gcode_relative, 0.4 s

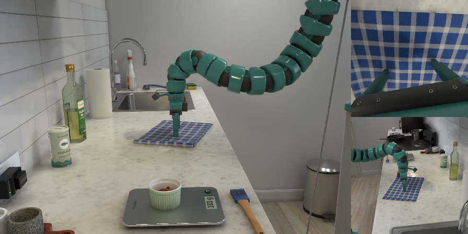R 385 -615 930, 1 0 -100, -75 -66 0, 109. Camera 1352 334 1327, -69 -68 -25, -70 72 -2

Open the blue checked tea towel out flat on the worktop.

G91 G1 X-42.3 Y-4.1 Z-0.7 A-0.4 B-0.1 C14.6 S109.7
